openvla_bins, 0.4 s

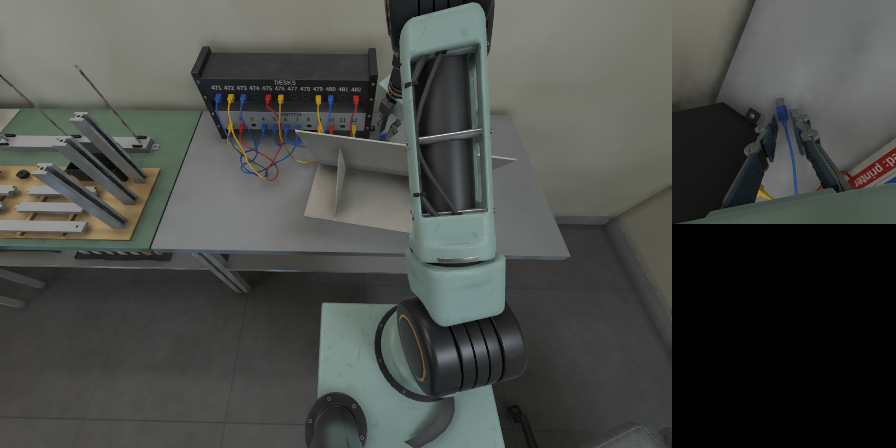R 156 -291 847, -1 24 97, 69 70 -16, 23. Base. Camera 1406, 0 -49 -87

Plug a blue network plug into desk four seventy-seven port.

126 134 143 128 128 128 42 128 128 128
